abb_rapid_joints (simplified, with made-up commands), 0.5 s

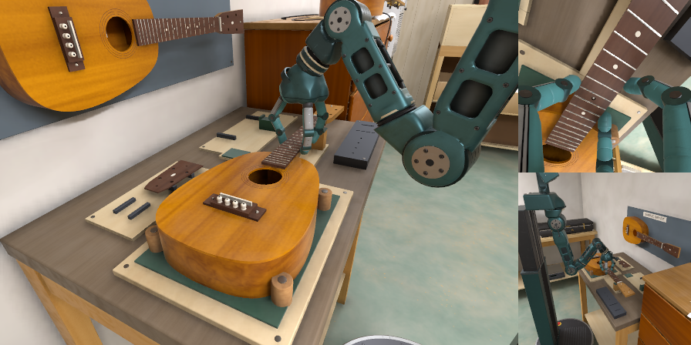R joints 0 4 137 13 -102 166, 397 20 85, 0 -1 -100, -94 -34 0, 55, tips 0 -41 153, 30 17 152, -28 16 152. Torso joints 707. Base. Camera 37 494 343, 63 -60 -50, -70 -71 -2
MoveAbsJ [0.3,3.9,137.0,12.6,-102.4,166.3], v10, fine, tool0;
g_MoveTo 55.2;
Set_thumb [0.0,-40.8,152.5];
Set_index [29.6,17.1,151.7];
Set_middle [-28.3,16.3,152.3];
Set_torso [706.6];
Set_base [0.0,0.0,0.0];

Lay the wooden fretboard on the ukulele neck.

MoveAbsJ [0.2,5.2,138.0,12.7,-104.6,166.9], v20, fine, tool0;
g_MoveTo 75.9;
Set_thumb [0.0,-51.4,152.6];
Set_index [41.2,24.0,152.2];
Set_middle [-41.4,23.8,152.4];
